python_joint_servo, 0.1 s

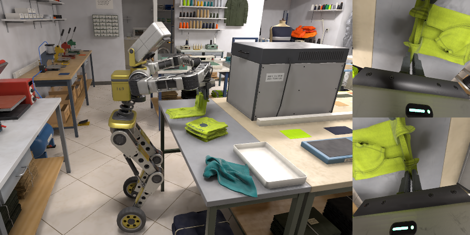R joints 101 24 -89 91 96 -87 -38, 476 -44 983, 12 10 -99, 95 27 14, 6. L joints 101 29 -88 102 94 -91 -1, 445 71 984, 15 -3 -99, -95 -27 -13, 8. Torso joints 354. Base. Camera 153 -1543 1457, 8 92 -38, 100 -8 2
right.servo_j([1.759, 0.413, -1.555, 1.590, 1.677, -1.519, -0.672])
right.gripper.move(0.006)
left.servo_j([1.768, 0.501, -1.541, 1.776, 1.634, -1.584, -0.020])
left.gripper.move(0.008)
torso.move(0.354)
base.move(0.000, 0.000, 0.000)

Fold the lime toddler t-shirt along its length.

right.servo_j([1.771, 0.448, -1.547, 1.674, 1.674, -1.522, -0.613])
right.gripper.move(0.005)
left.servo_j([1.782, 0.504, -1.533, 1.842, 1.631, -1.592, 0.033])
left.gripper.move(0.007)
